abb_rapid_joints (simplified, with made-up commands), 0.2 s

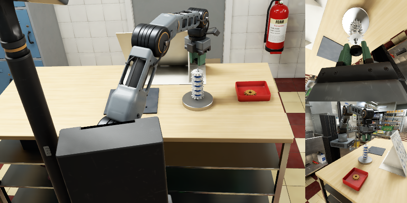R joints 38 39 66 -1 75 -165, 504 -343 1054, 0 -1 -100, -79 -62 1, 29. Torso joints 509. Base. Camera -736 -67 1747, 82 -5 -57, -11 -99 -8
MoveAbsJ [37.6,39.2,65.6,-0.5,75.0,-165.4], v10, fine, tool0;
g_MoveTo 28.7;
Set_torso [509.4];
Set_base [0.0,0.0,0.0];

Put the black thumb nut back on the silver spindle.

MoveAbsJ [37.5,40.0,68.3,-0.5,71.5,-165.3], v150, fine, tool0;
g_MoveTo 19.1;
